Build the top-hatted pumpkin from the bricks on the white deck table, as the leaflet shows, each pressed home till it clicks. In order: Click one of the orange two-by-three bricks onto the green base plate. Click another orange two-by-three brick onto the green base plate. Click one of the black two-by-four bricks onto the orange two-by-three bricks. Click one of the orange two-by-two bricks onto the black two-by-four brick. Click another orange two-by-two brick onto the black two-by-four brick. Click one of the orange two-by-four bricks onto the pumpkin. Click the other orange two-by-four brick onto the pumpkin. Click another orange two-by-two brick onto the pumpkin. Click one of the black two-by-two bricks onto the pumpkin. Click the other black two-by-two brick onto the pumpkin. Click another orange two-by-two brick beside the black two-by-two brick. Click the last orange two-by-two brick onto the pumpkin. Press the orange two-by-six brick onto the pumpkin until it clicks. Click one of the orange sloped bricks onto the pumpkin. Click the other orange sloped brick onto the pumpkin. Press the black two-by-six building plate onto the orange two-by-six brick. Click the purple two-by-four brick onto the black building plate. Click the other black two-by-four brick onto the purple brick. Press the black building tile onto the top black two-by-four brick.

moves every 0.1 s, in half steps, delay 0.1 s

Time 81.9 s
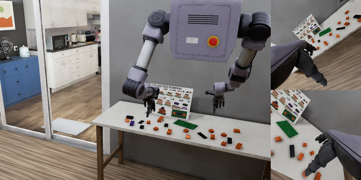C517 R652665676500600500537500593096t515488623i526605624m505606625r484606622l460602603e645575582 L530659639500600500463500407096t515512623i526395624m505394625r484394622l460398603e501586542

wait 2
Rr501490501l500498501
Rr504458494l505476507
Rr505437467l511447495
Rr503449447l512440467
Rr501478457l507462454
Rr500496479l501490466
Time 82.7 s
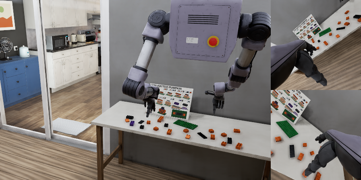C517 R652665676500600500537500593096t515488623i526605624m505606625r489543591l472548597e645575582 L530659639500600500463500407096t515512623i526395624m505394625r484394622l460398603e501586542

Rr500499493l499501485
Rr500500495l500501494
Rt500503501i500497501m500496500l500500496 L500490500
Rt500507501i499493501m500493500 L499476502
Rt500510501i499490501m500490500 L499452506
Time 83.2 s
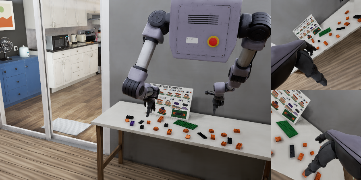C517 R652665676500600500537500593096t515488623i526605625m505605625r489540567l473538560e645575582 L530658639500600500463500407096t515512623i526395624m505394625r484394622l460398603e500586542

Rt500511501i499490500m500489500 L499424509
Rt500510500i499490500m500489500 L496406514
Rt500511500i499490500m500489500 L495400520
Rt500511500i499490500m500489500 L495408525
Rt500511500i499490500m500489500 L496426526
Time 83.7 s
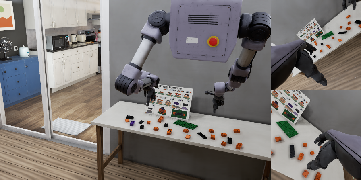C517 R652665676500600500537500593069t515504625i524588626m505589625r489540566l473538560e645575582 L529638642500600500463500407096t515512623i526395624m505394625r484394622l460398603e490582545

Rt500501500i500501500m500499500 L498448522
Rt500510499i500496499m500495499r500500499l500500499 L497468517
Rt500499500i500497500m500498500r500501500l500499500 L499486509
Rt500503500m500495500r500501500l500500501 L500494504
Rt500504500i500498500m500498500r500500501l500500501
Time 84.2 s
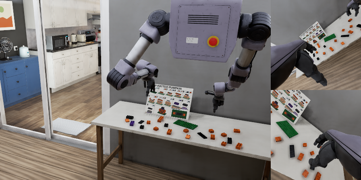C517 R651665676500600500537500593048t515516624i523579625m505579625r489540566l473538559e645575582 L529625647500600500463500407096t515512623i526395624m505394625r484394622l460398603e481578553

Rt501518497i499492499m500493498r500500498l500501498
Rt499500500i500498500m500499500r500499500l500500499
R502500501t500496500
R507498504504502498500m500503501r500500501l500500501
R516496508508504495500l500500501
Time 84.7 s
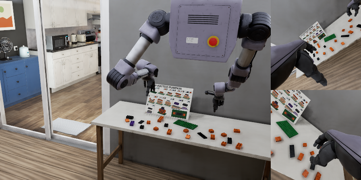C517 R652665676500600500537500593040t515520624i523575625m505575625r489540566l473538559e645575583 L529625647500600500463500407096t515512623i526395624m505394625r484394622l460398603e481578553

R525494508511506493500
R536488514515506490500
R543482518520508486500
R549476523525508485500
R553472525530506485500
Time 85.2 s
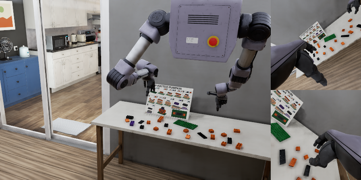C517 R660662680509599512542486590044t515517624i523576626m505576625r489540566l473538560e645576581 L529625647500600500463500407096t515512623i526395624m505394625r484394622l460398603e481578553

R556464527534502486500
R552456526536498487500 L500500500
R548452524538494488500
R542450523538488490500
R534448518536482491500
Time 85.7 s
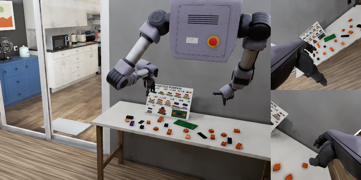C517 R674651688521589541538454580044t515517624i523576626m505576625r489540566l473538560e648578578 L529625647500600500463500407096t515512623i526395624m505394625r484394622l460398603e481578553

R524450510531476495500e509514477
R516456500524472498500e510514476
R510464492516468500500
R506474482506466501500
R506486474496466502500
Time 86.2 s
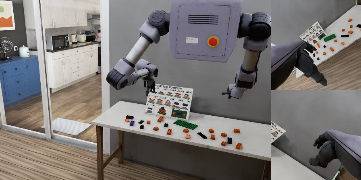C517 R680639691511574566518433572044t515517624i523576626m505576625r489540566l473538560e651581572 L529625647500600500463500407096t515512623i526395624m505394625r484394622l460398603e481578553

R512496465486468503500
R517504456476474505500
R524512449469482505500
R530514446464490502500
R539514442461496500500
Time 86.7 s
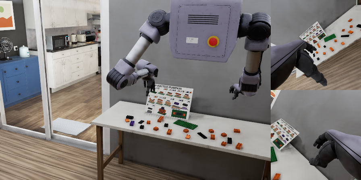C517 R683638680491583554500445584044t515517624i523576626m505576625r489540566l473538560e654584566 L529625647500600500463500407096t515512623i526395624m505394625r484394622l460398603e481578553

R546512439461504500500
R550510439462510498500
R550506444464516497500
R551500446465520496500
R546496451471520494500
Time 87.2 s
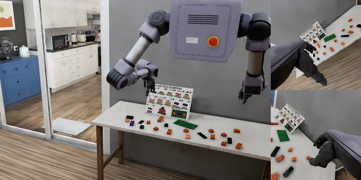C517 R695642662493597523505478597044t515517624i523576626m505576625r489540566l473538560e657586561 L529625647500600500463500407096t515512623i526395624m505394625r484394622l460398603e481578553

R540494456476518493500
R535494465481518493500
R528492473486516496500
R518494481490510497500
R512498488495506497500
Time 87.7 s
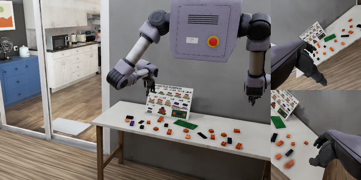C517 R705640650499600503521498598044t515517624i523576626m505576625r489540566l473538560e658586558 L529625647500600500463500407096t515512623i526395624m505394625r484394622l460398603e481578553

hold
hold
hold
B503501500
B511503500
B523505500
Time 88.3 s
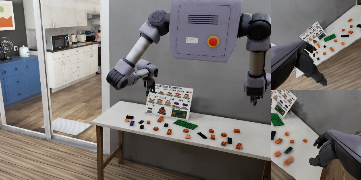C517 R707640649500600500524500597044t515517624i523576626m505576625r489540566l473538560e658587558 L529625647500600500463500407096t515512623i526395624m505394625r484394622l460398603e481578553

B536508500
B547511500
B555513500
B560514500
B563515500
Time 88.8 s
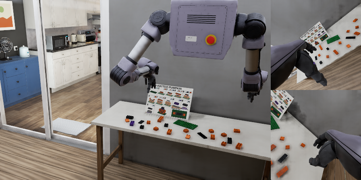C517 R710640670500600501524499597044t515517624i523576626m505576625r489540566l473538560e661587579 L532625668500600500463500407096t515512623i526395624m505394625r484394622l460398603e484578573

B562515499
B560514499
B553513500
B545511500
B537509500
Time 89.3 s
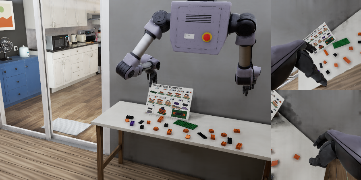C517 R715640703500600501524499597044t515517624i523576626m505576625r489540566l473538560e666587612 L537625701500600500463500407096t515512623i526395624m505394625r484394622l460398603e489578607

B525506500
B513503500
hold
hold
hold
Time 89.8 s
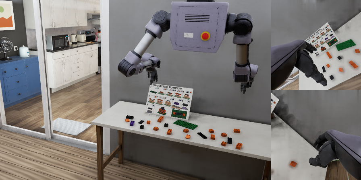C517 R717640715500600500524500597044t515517624i523576626m505576625r489540566l473538560e668587624 L538625713500600500463500407096t515512623i526395624m505394625r484394622l460398603e491578619

hold
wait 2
R500502500 L500502500
R500508500e500508500 L500508500e500508500
R500518500e500520500 L500518500e499518502
R500528500e500530500 L500528500e499528502
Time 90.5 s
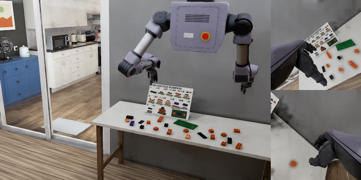C517 R717641714500600501524499597044t515517624i523576626m505576625r489540566l473538560e668587624 L538626713500600500463500407096t515512623i526395624m505394625r484394622l460398603e491578619

R500536500e500536500 L500534500e499536502
R500542500e500540500 L500542500e503542499
R500550500e499542502 L500550500e507546497
R500550500e499542502 L500552500e507546497
R500548500e500542500 L500548500e504544498
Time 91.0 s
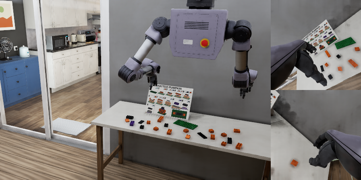C517 R717651714500600500524500597044t515517624i523576626m505576625r489540566l473538560e668597624 L538636713500600500463500407096t515512623i526395624m505394625r484394622l460398603e491588618

R500542500e500540500 L500542500e500542500
R500542500e500540500 L500540500e500542500
R500538500e500542500 L500538500e499540502
R500540500e500542500 L500540500e500542500
R500538500e500542500 L500540500e499540502
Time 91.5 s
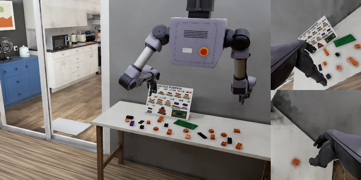C517 R717663714500600500524500597044t515517624i523576626m505576625r489540566l473538560e668608624 L538648713500600500463500407096t515512623i526395624m505394625r484394622l460398603e492600618

R500542500e500542500 L500542500e500542500
R500544500e500542500 L500544500e501544498
R500542500e500542500 L500542500e500542500
R500540500e500542500 L500540500e499542502
R500540500e500540500 L500540500e500540500
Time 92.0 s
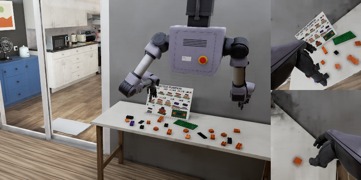C517 R717675714500600500524500597044t515517624i523576626m505576625r489540566l473538560e668619624 L538660713500600500463500407096t515512623i526395624m505394625r484394622l460398603e492612618

R500542500e500540500 L500540500e500540500
R500542500e500542500 L500542500e500542500
R500540500e500542500 L500542500e500542500
R500538500e500542500 L500538500e499540502
R500538500e500540500 L500538500e497540501
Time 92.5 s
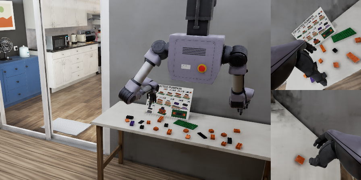C517 R717686715500600501524499597044t515517624i523576626m505576625r489540566l473538560e668631624 L538671713500600500463500407096t515512623i526395624m505394625r484394622l460398603e492623618

R500542500e500542500 L500542500e500542500
R500544500e500544500 L500544500e501544498
R500542500e500542500 L500540500e500542500
R500542500e500542500 L500540500e500540500
R500542500e500542500 L500542500e500542500
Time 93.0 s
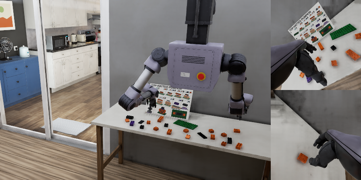C517 R717697714500600500524500597044t515517624i523576626m505576625r489540566l473538560e668642624 L538682713500600500463500407096t515512623i526395624m505394625r484394622l460398603e492634618

R500540500e500542500 L500540500e499542502
R500534500e501542498 L500536500e496540502
R500526500e501538498 L500526500e491534504
R500520500e501528498 L500518500e493524503
L500508500
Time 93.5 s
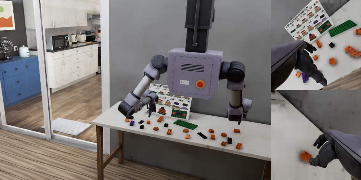C517 R717707714500600500524500597044t515517624i523576626m505576625r489540566l473538560e668653624 L538692713500600500463500407096t515512623i526395624m505394625r484394622l460398603e491644619

R500502500
hold
hold
hold
R499522502
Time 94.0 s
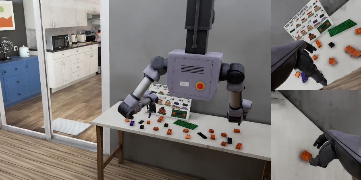C517 R717708714500600500524499597044t515517624i523576626m505576625r489540566l473538560e668654624 L539693713500600500463500407096t515512623i526395624m505394625r484394622l460398603e491646619

R498542503
R497550505
R498548503
R499544502
R500540500t500502500i500498499m500499500
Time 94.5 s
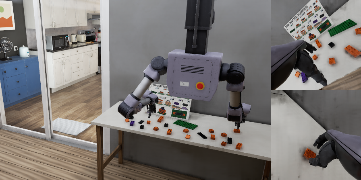C517 R716717715500600500524500597044t515517624i523576626m505576625r489540566l473538560e667653626 L538693713500600500463500407096t515512623i526395624m505394625r484394622l460398603e491646619

R500530500t500505500i499494499m500495500
R498524499t500509500i499491500m500492500
R498514499t500511500i499490500m500490500
R500504500t500510500i499491500m500489500
Rt500503499i500498499m500499499
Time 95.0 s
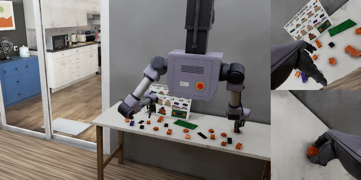C517 R716725715500600500524500597029t515524624i522568625m505569625r489540566l473538560e668652628 L538693713500600500463500407096t515512623i526395624m505394625r484394622l460398603e491646619

Rt502517495i499493498m500494497r500500498l500500498
Rt503531488i499487495m500489494r500500497
Rt503533487i499484495m500486494r500500497l500500497
R500498500t503533487i498481494m500483493r500500497
R499490497500504500500r500500497l500500498
